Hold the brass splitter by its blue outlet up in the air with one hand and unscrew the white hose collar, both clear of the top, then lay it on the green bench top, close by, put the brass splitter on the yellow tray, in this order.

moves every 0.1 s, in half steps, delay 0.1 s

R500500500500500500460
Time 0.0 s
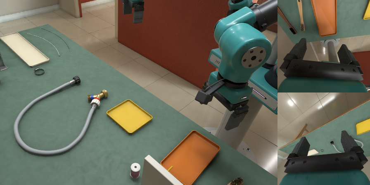C539 R498591484500600500542500409094 L560606358500600500457500590094

R494504487499502502460
R485512468499504504460
R472520446496506505460
R463526430494506509463
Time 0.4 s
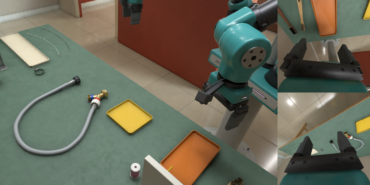C539 R496593480498600499541500409070 L560606358500600500457500590094

R459532419494508510500
R459534419494510510500
R457536419494510509500
R456536420494508510500
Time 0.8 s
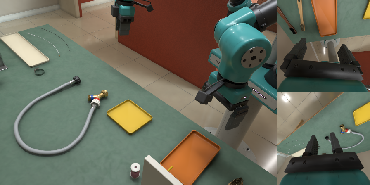C539 R487600462491600495534498406037 L560606358500600500457500590094

R456540420494508510500
R457542419494508510500
R458546421494510510500
R458546427494510510500
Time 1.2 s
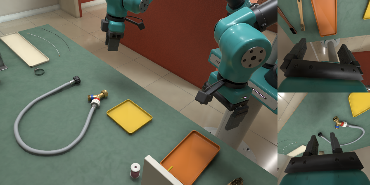C539 R478609445484598492529497404037 L560606358500600500457500590094

R455552429494508510500
R456554431494508510500
R459560434494508510500
R461566442494506509500
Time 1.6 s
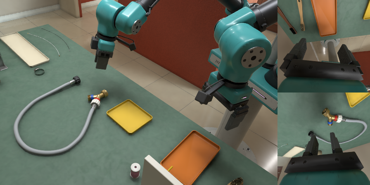C539 R468620430477597489522494403037 L560606358500600500457500590094

R464566454496504505500
R471558469
R481544484
R488530491
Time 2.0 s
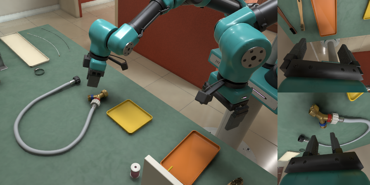C539 R462632421474596488520493402037 L560606358500600500457500590094

R495516496
R498508499
hold
hold
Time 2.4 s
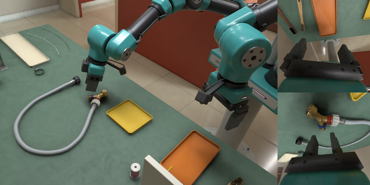C539 R461637420474596488520493402037 L560606358500600500457500590094

R498500499
R494510500
R489520500
R486532499500502500500
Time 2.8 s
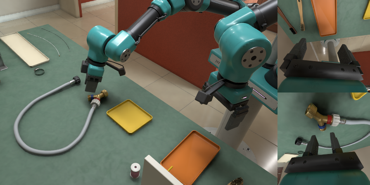C539 R460638420473596488520493402037 L560606358500600500457500590094

R484538496
R484542496
R487540495
R491534496
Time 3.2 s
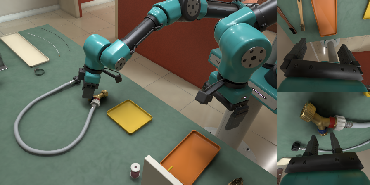C539 R457646419473596488519493402037 L560606358500600500457500590094

R493524497
R494516498
R496510499
hold
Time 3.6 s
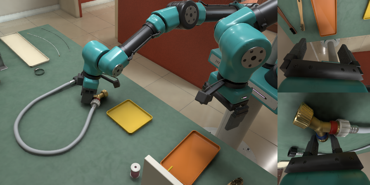C539 R455651419473596488519493402037 L560606358500600500457500590094

hold
R500500500500500500463
hold
hold
hold
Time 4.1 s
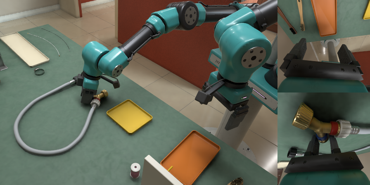C539 R455652419473596488519493402027 L560606358500600500457500590094

hold
hold
R502486501 L493500508507500505460
R506472500 L485502516515500510460
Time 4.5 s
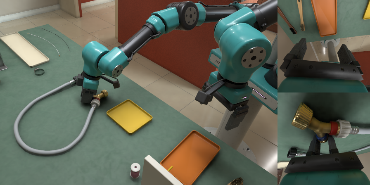C539 R455652419473596488519493402025 L560606358500600500457500590094

R514458501499500497500 L478504524521500517460
R525456503497502490500 L474504528526498521465
R529456503493504480500 L472502532528498522500
R532464502490504470500 L470502531528500522500
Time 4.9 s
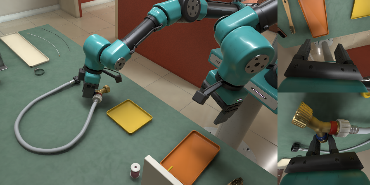C539 R458644419476596487518491402025 L556607363489598515457482589067

R533470502490504466500 L470502533529500520500
R536470501488504465500 L469502531530500522500
R538472502488504465500 L471500529530500522500
R540474503488506465500 L471498529530500522500
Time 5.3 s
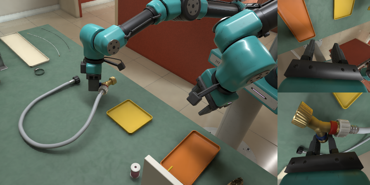C539 R465637420498598480512480403025 L549607370473590535462457582050

R540476503486504464500 L470500531530500522500
R542474503486504464500 L470500531530498522500
R542476503488504465500 L473498530529498520500
R544476502488504465500 L473498530528500522500
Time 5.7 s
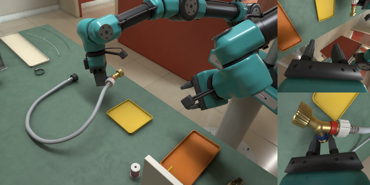C539 R474631420521593471502470405025 L542607376459574553471435570050

R544478502486504464500 L473500530530500522500
R543476504486506464500 L473498530530500522500
R543476504489506463500 L471498529530500522500
R542478503488504465500 L474496528530500522500
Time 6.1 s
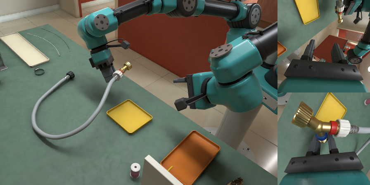C539 R484627421542582462490462408025 L536607383448554566483417554050

R542478503488504465500 L475498527530500522500
R543478504486504464500 L474498528530500522500
R543480504486504464500 L475498527531500521500
R543480506488506465500 L475496527530498522500
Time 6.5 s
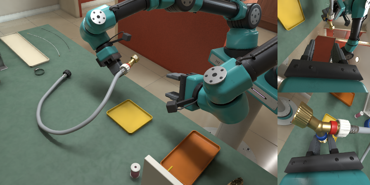C539 R492622421558568455479459411025 L531606388441532574496407537050

R541480505488506465500 L476496527530498522500
R542478503487504467500 L476496529528500522500
R541480505487504467500 L476496527528500522500
R541480505486504464500 L476496527530500522500
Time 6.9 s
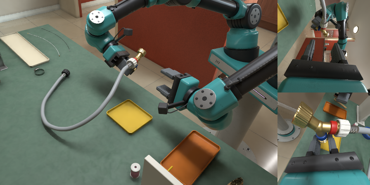C539 R502618422572544447463459416025 L524605395437502578514402514050

R541480505486504464500 L477498525530500522500
R539480505487504467500 L477498525530500522500
R533484504489504472500 L477496525530500522500
R525488503492504477500 L477496525529500520500
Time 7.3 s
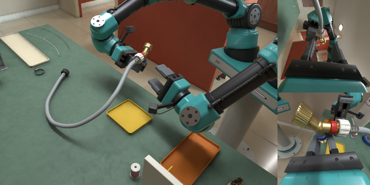C539 R511613423579520441451463421025 L519604401439475575530405493050

R518490503494502483500 L480498522523500518500
R512492503495502490500 L486498520518500514500
L486500518
L487502516504500501500
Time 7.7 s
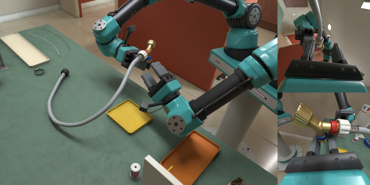C539 R515611424579507439444466424025 L515603405443454568543413476050

L491500512
hold
hold
hold
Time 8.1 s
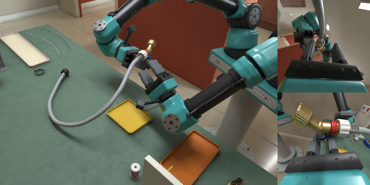C539 R515611424579506439444466424025 L513604408444452568543413475050

L491500512503500508497
L483500526508500514500
L475492537509502514500
L472480538509502514500
